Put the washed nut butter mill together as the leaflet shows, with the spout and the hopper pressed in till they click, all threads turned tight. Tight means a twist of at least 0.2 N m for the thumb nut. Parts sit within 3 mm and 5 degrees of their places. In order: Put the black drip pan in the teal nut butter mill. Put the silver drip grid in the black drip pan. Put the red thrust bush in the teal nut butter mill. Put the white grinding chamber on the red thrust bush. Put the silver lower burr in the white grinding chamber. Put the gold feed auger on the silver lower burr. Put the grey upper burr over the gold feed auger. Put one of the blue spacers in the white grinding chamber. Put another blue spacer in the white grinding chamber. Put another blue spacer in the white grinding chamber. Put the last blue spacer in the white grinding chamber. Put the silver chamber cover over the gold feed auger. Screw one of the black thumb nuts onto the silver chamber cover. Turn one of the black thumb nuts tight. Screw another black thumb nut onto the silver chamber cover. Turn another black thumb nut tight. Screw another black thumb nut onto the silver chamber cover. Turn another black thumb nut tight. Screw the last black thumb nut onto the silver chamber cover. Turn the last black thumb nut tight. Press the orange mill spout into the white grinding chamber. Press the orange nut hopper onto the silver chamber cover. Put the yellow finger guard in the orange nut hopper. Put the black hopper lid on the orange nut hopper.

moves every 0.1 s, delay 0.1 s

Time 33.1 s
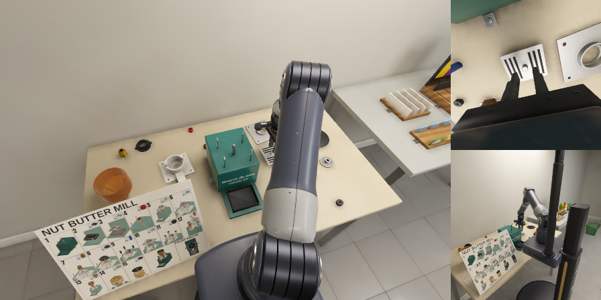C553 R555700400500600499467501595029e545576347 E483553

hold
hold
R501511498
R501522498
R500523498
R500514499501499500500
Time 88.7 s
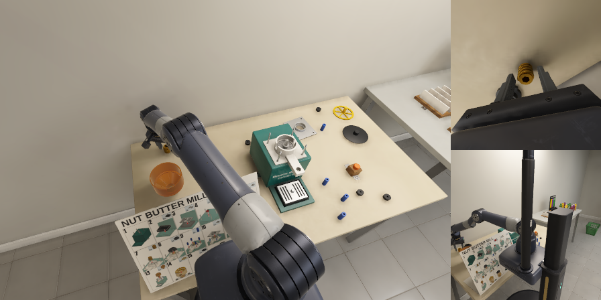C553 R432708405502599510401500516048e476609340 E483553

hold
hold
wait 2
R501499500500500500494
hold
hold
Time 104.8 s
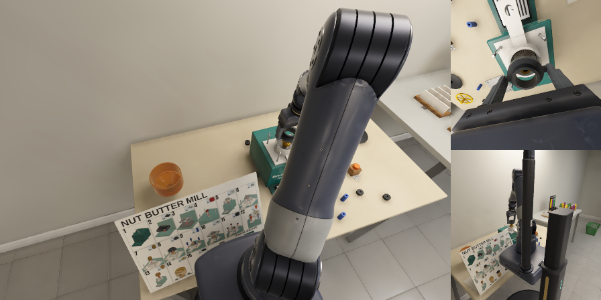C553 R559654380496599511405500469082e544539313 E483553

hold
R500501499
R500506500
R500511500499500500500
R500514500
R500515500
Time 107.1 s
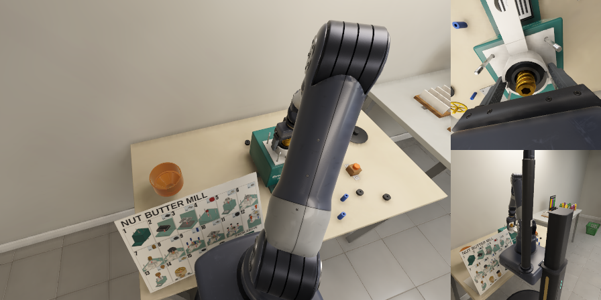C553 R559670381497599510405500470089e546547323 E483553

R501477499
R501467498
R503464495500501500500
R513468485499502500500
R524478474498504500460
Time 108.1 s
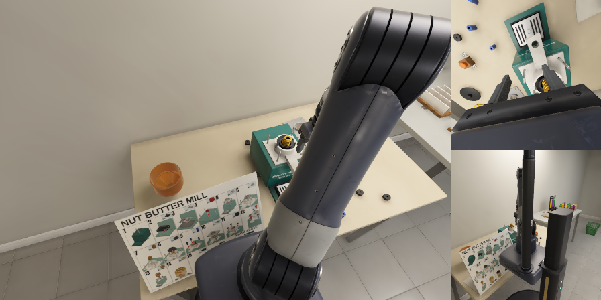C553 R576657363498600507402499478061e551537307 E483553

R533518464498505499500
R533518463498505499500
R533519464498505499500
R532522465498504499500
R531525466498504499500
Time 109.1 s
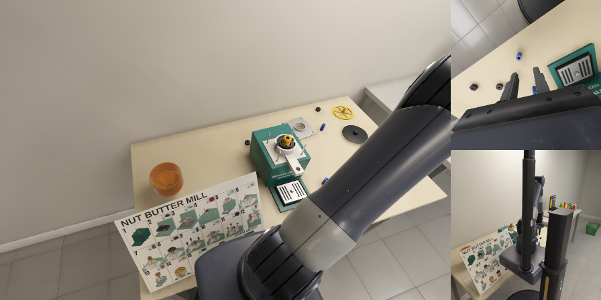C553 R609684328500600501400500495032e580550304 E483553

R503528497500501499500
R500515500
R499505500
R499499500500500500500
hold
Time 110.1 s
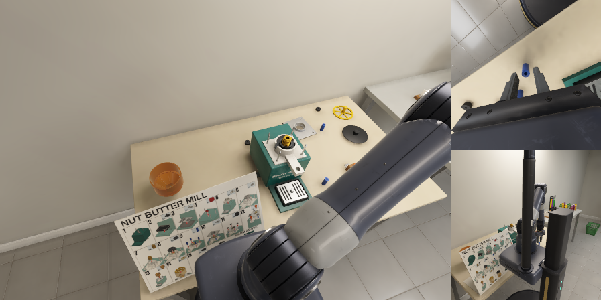C553 R613704326500600500400500496032e591564310 E483553

R499510500
R499504499
hold
R500500500
R500500500500500500480
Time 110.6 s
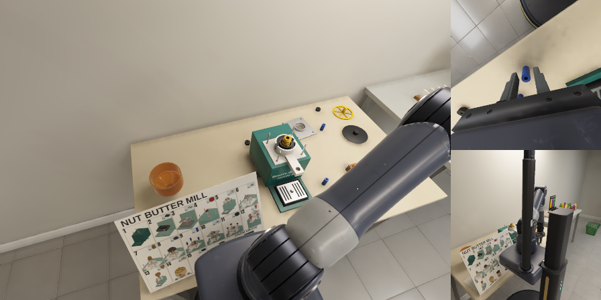C553 R613708326500600500400500496032e593568311 E483553

hold
hold
hold
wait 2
R499484500500500500495
R497467501
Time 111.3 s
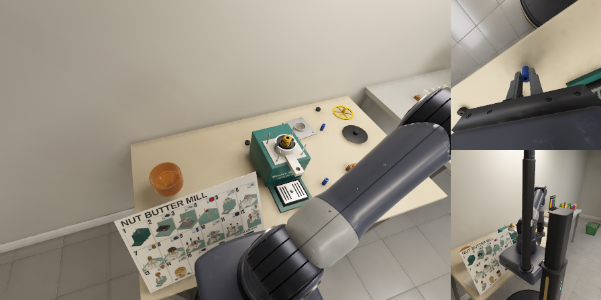C553 R613708326500600500400500496016e593568311 E483553

R490457505
R484454510
R477455514
R472458517
R468462520
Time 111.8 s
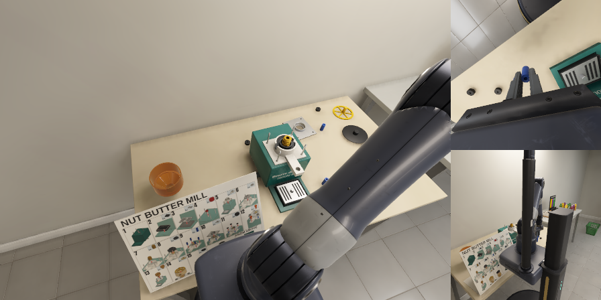C553 R607686330500600500400500496016e579551307 E483553

R466465522
R465468522
R464469523
R462471524
R462472524
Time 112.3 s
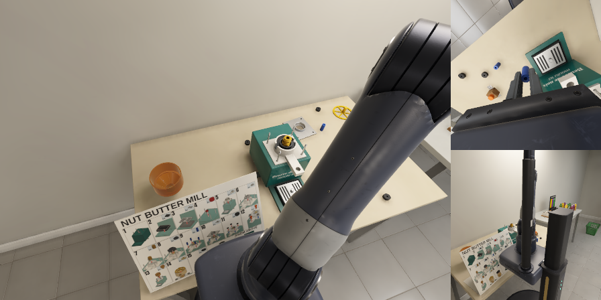C553 R588667341500600500400500496016e559538304 E483553

R462472524
R462473524
R461474525
R460475526
R460479526
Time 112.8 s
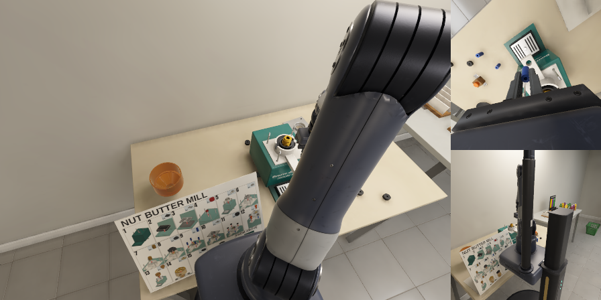C553 R567652355500600500400500496016e544533300 E483553

R461485525
R474501517
R488514509
R496513503
R499505500501500500500
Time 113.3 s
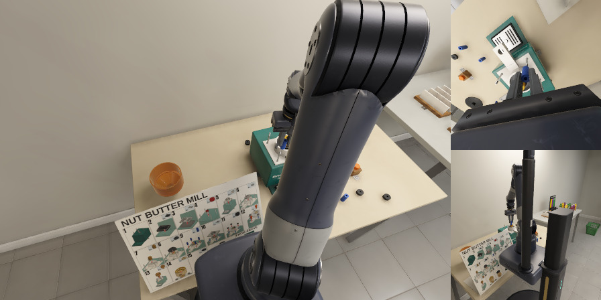C553 R551649365499600500400499496016e538534304 E483553

hold
R501499499
hold
hold
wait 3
R501504500
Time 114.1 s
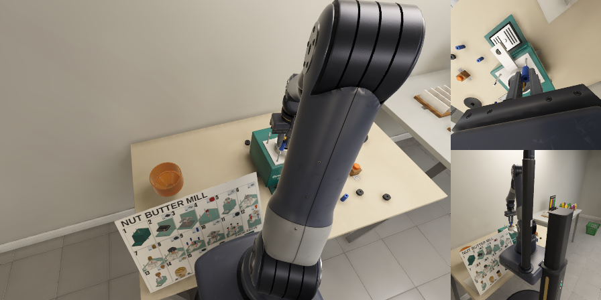C553 R550650365499600501400499496016e538534304 E483553

R501509500
R500510500
R500509500500499500500
R500508499
R500508499
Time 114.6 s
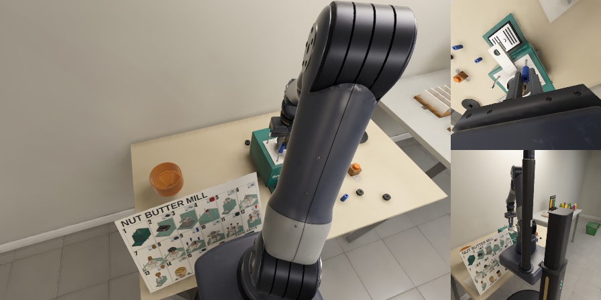C553 R551654365499600500400499495016e539535307 E483553

R500508500
R500507500
R500504499
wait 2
R500501499
R500499499
R500501498
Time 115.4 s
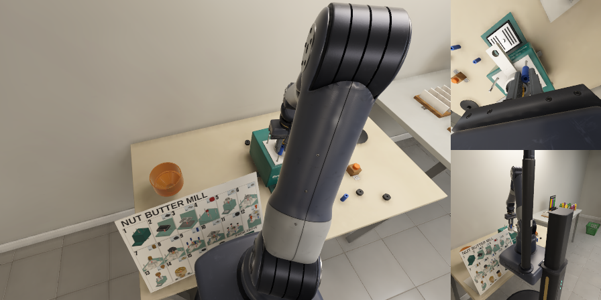C553 R551657366499600501400499495016e539536309 E483553

R500503499
R501503499
hold
hold
R501506500
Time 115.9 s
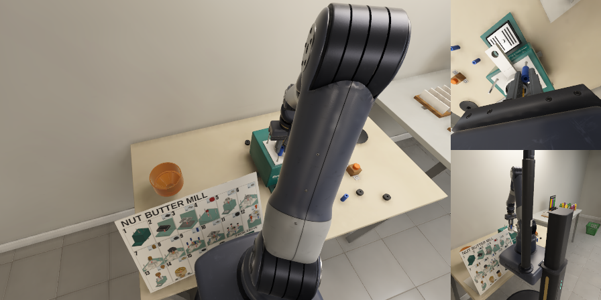C553 R551658365499600501400499495016e540536310 E483553

R501513500
R501516499
R500515500
R500515500
R500514500
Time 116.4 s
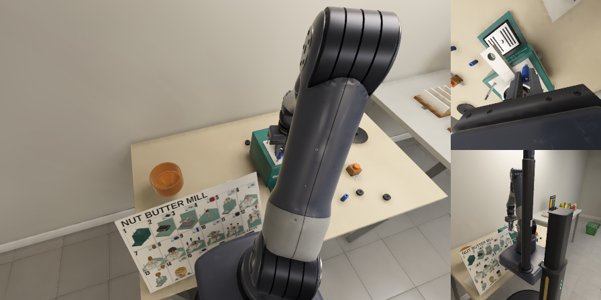C553 R551664365499600500400499495016e540539314 E483553

R500511500
R500506500
hold
hold
R500500500
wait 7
R500500500500500500511
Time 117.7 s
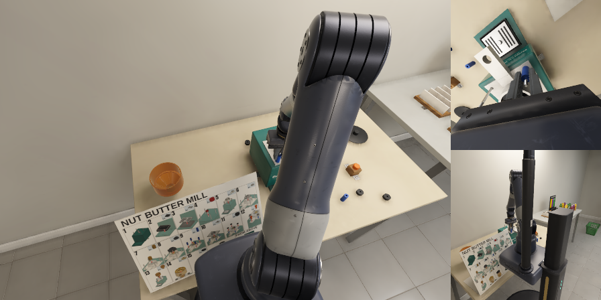C553 R550669366500600500400500495016e541541318 E483553

hold
hold
R500499499
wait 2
R500498499
R501489499
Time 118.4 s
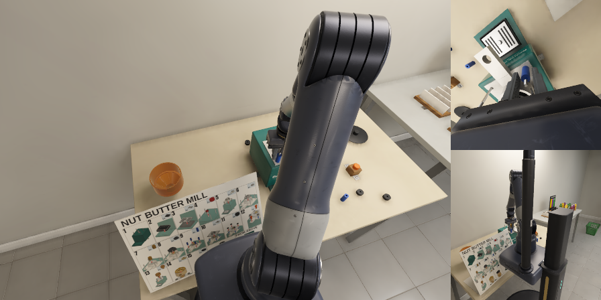C553 R550669366500600500400500495027e541541317 E483553

R501478500
R501470500
R503469499
R519480497
R536494497
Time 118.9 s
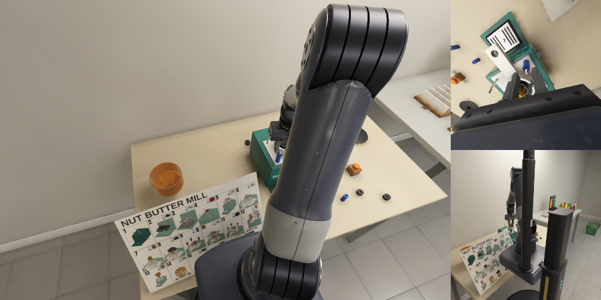C553 R551657366500600500400500495027e540536310 E483553

R545509497
R547520496500500500505
R548526496
R548527496
R546528497500501499500
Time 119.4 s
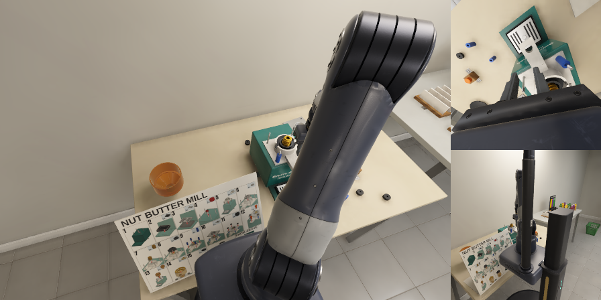C553 R574663364499600500400499495032e552541313 E483553

R546530496
R543532496
R541535497
R536539498
R529541497
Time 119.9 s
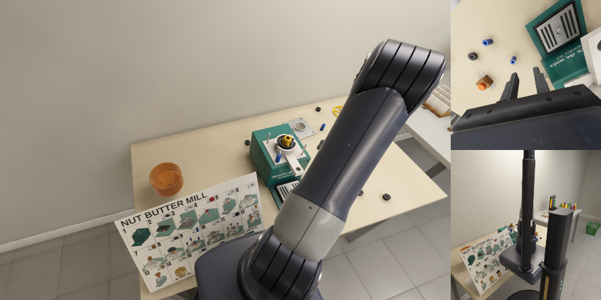C553 R598680363499600500400499496032e569554321 E483553

R517538498
R506529499
R501515500
hold
hold
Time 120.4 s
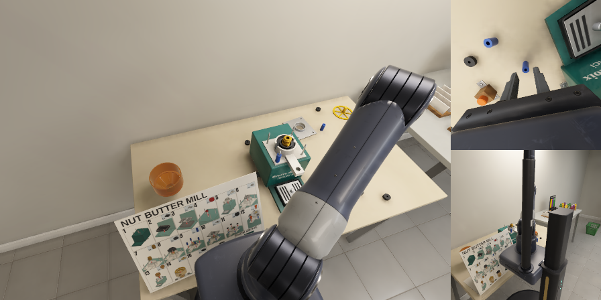C553 R607697362500600500400500496032e579568326 E483553

R499499499
hold
hold
R498499499
hold
hold
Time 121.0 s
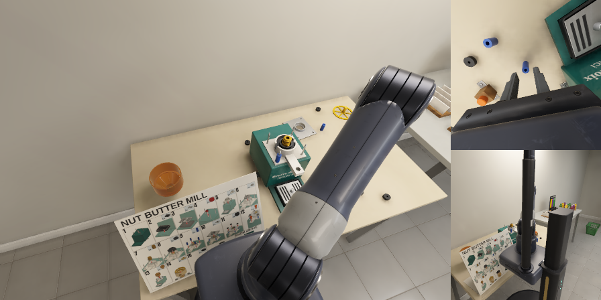C553 R607697362500600500400500496032e579567326 E483553

hold
R500512501
R501524503
R501525502
R500517500
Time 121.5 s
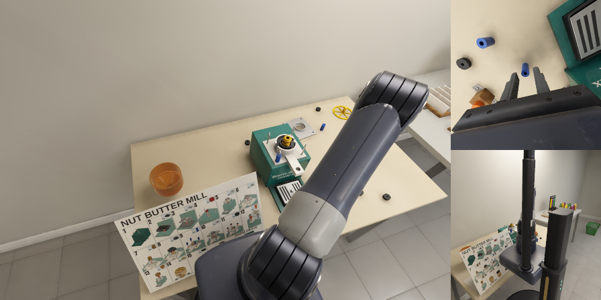C553 R607704363500600500400500496032e580572328 E483553

R500509499
R500504500
hold
hold
R499499499500500500480
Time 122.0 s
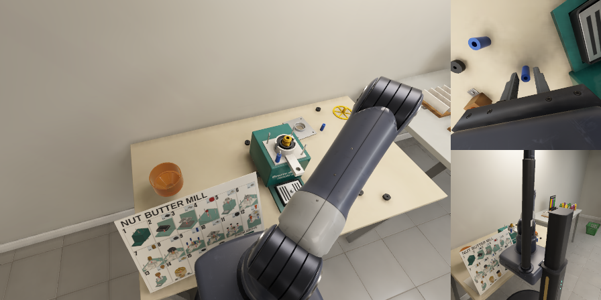C553 R607708363500600500400500496032e581576330 E483553

hold
hold
hold
hold
hold
R500485500500500500495
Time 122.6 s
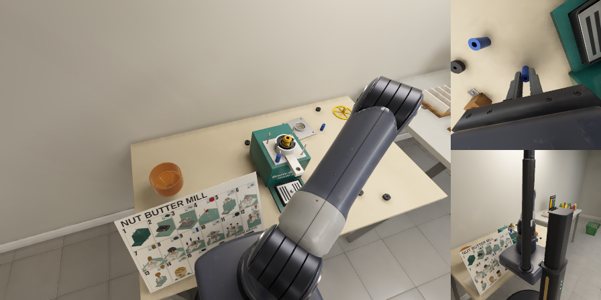C553 R607708363500600500400500496016e581576330 E483553

R499469500
R497457500
R496451500500499500500
R493450501500498500500
R490450503500497500500
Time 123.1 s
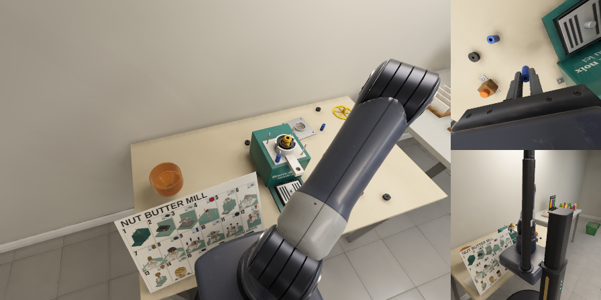C553 R606688363500600501400500495016e576563325 E483553

R485453504499497500500
R482453506500496500500
R476456507500494500500
R471460508500493501500
R468464510500493501500
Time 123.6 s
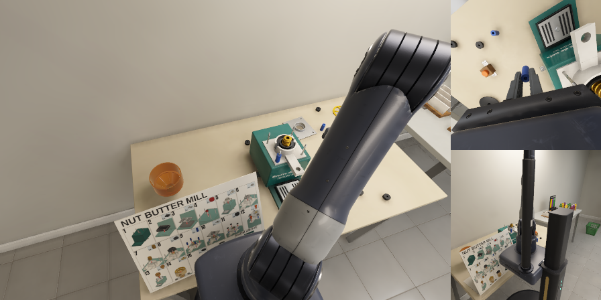C553 R596663367500600501401500486016e563547316 E483553

R465467511500492500500
R463469512500491500500
R464474511500491500500
R475491508500494501500
R487507504500497501500
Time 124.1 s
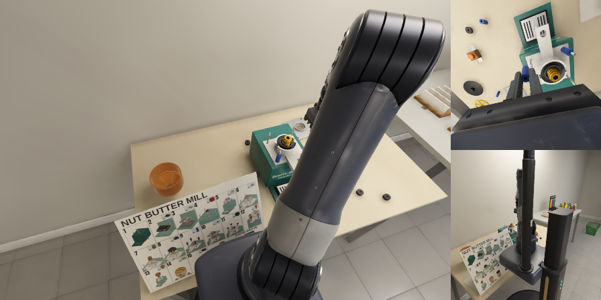C553 R577647372500600501404501471016e550539310 E483553

R495509501
R499504500
hold
hold
hold
hold
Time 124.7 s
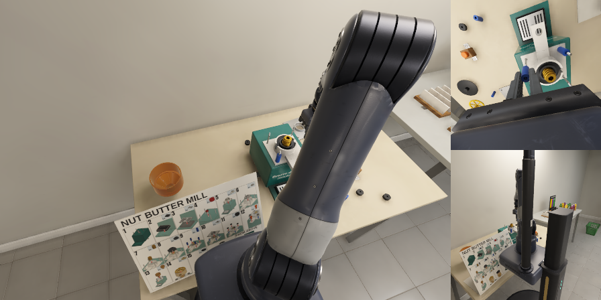C553 R575650373500600501405500470016e549539312 E483553

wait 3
R500504500
R500508500
R500509500
R500508500
R499508500
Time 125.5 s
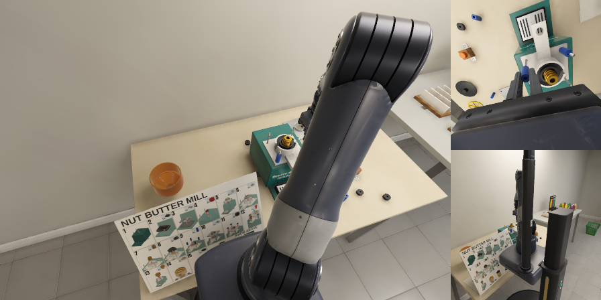C553 R575653373500600501405500470016e550541313 E483553

R499508499
R500507499
R500507499
hold
R500501500
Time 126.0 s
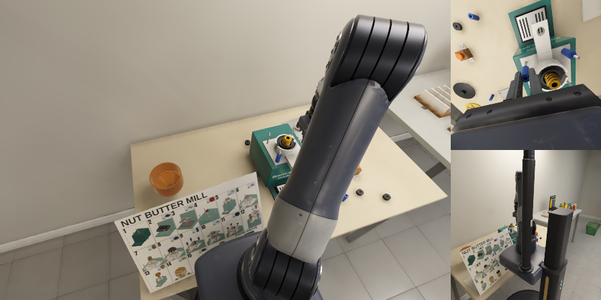C553 R575658373500600500405500470016e551542315 E483553

hold
hold
R500506499
R500513499
R500516500
R500515500
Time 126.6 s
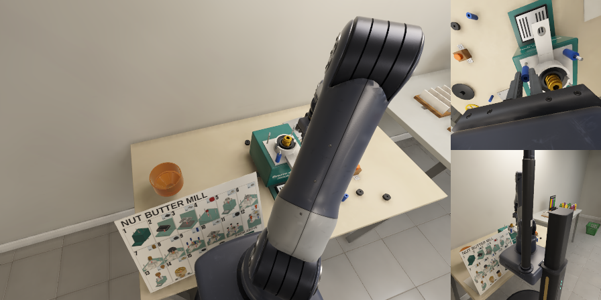C553 R575661373500600500405500470016e552544317 E483553

R499514499
R499513499500499500500
R500511500
R500507500
hold
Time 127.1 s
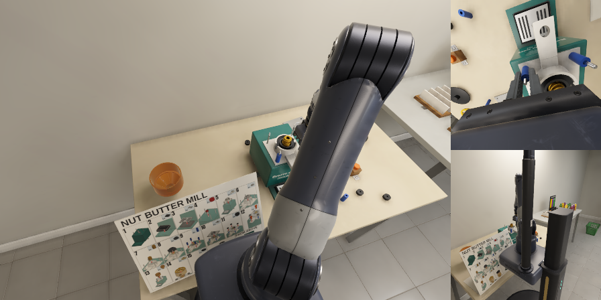C553 R575668374500600500405500469016e553547321 E483553

hold
R500500499500500500511
hold
hold
hold
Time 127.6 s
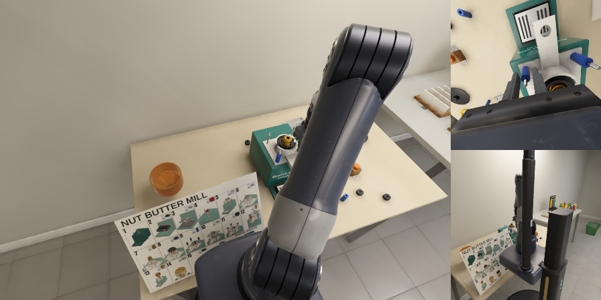C553 R575669374500600500405500469027e553547321 E483553

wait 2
R500489500
R501477499
R501471499
R502472498
R512479492
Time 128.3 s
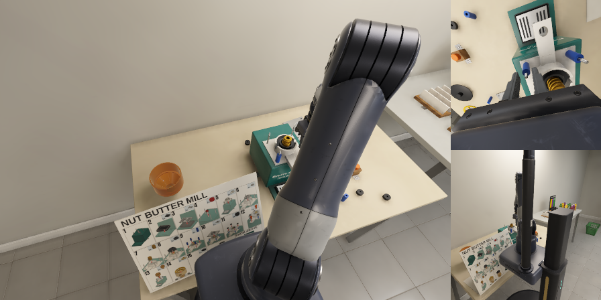C553 R575661374500600500405500469027e552544317 E483553

R524491484
R533507478
R537521476500500500506
R538528476
R537530476
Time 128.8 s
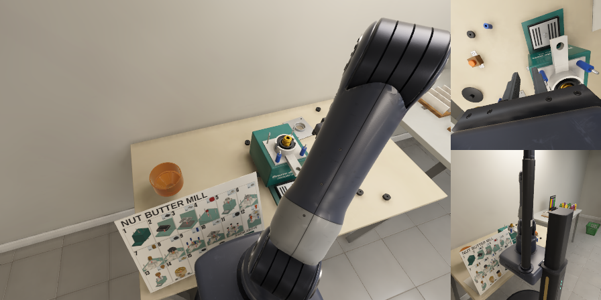C553 R589660365499600501405500469029e558543313 E483553

R537531475
R537531476
R536532477
R535533478499501499500
R532535479
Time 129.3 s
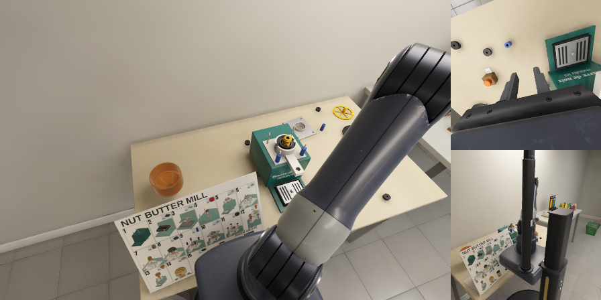C553 R609678353499600501405500469033e574553314 E483553

R529537481
R518534487
R508528494
R501514499
R500504500
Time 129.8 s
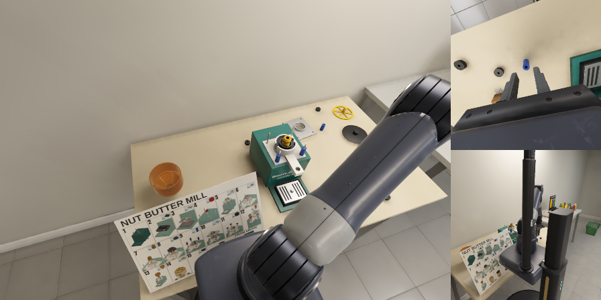C553 R622696345500600500405500470033e588566316 E483553

hold
hold
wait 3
R498499500
hold
hold
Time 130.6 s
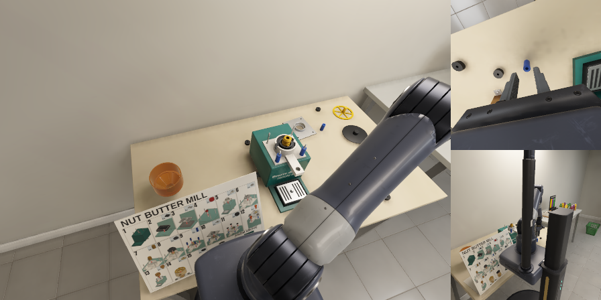C553 R622697345500600500405500470033e588567316 E483553

R500499499
hold
R499506499501500500500
R499519499
R499525499
R499521500
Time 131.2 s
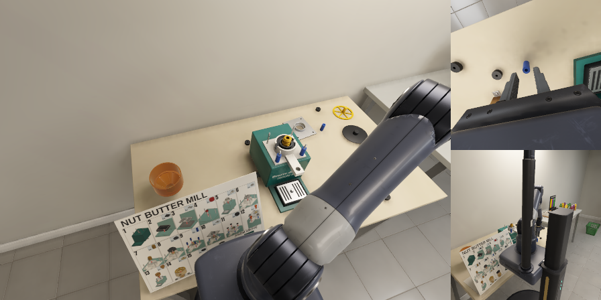C553 R622701345500600500405500470033e590569317 E483553

R499512500
R499506500
R499502500
hold
R499500499
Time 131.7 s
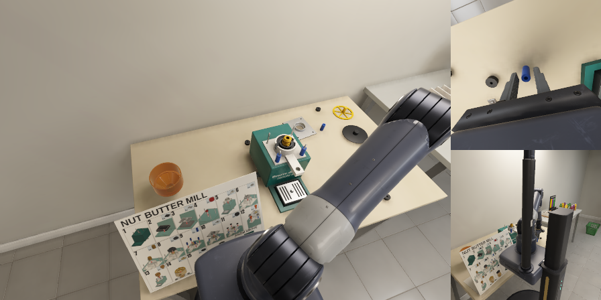C553 R621708345500600500405500470033e592574319 E483553

R500500499500500500480
hold
hold
hold
hold
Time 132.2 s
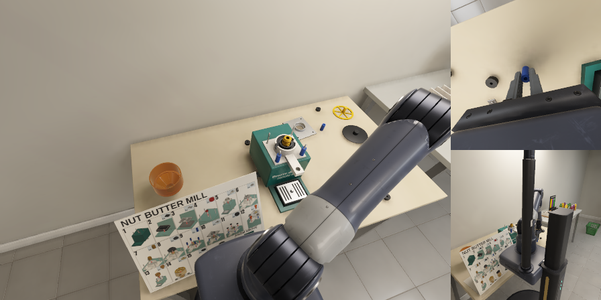C553 R622708345500600500405500470016e592574319 E483553

hold
R499484500500500500495
R497468500
R489458500500499500500
R479458501500498500500
R471457504500498500500
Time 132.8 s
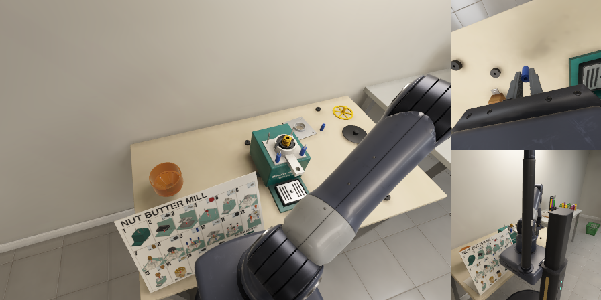C553 R618694345500600501405501469016e587565316 E483553

R467461505500497500500
R463464507500497500500
R461468508500497501500
R461469510500497501500
R461471512500496501500
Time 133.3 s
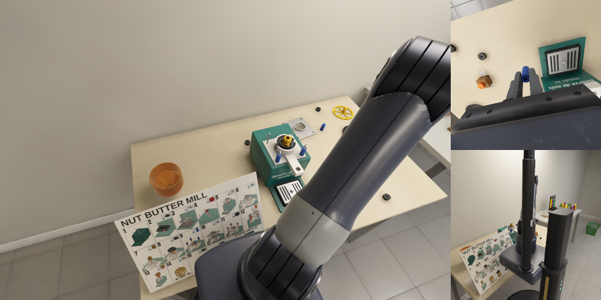C553 R599674348501600501407501464016e570548311 E483553

R459472515500496500500
R460473516500496500500
R461474518500496501500
R462475520500497501500
R462475523500497500500
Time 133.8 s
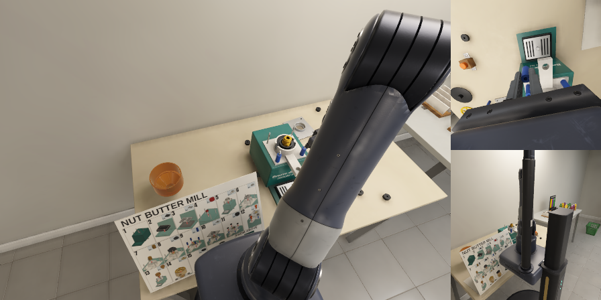C553 R578659357500600501409500457016e553538307 E483553

R462475525500496500500
R464477527500496501500
R465477530501496501500
R466479532501496500500
R466483533500496500500
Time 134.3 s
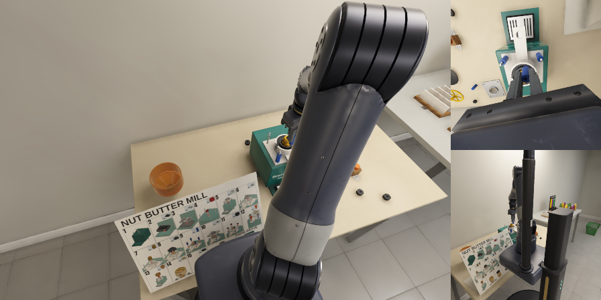C553 R557646372500600501413500451016e542535307 E483553

R468493534500496501500
R471502534500496501500
R482513522
R493519508501499500500
R500514501
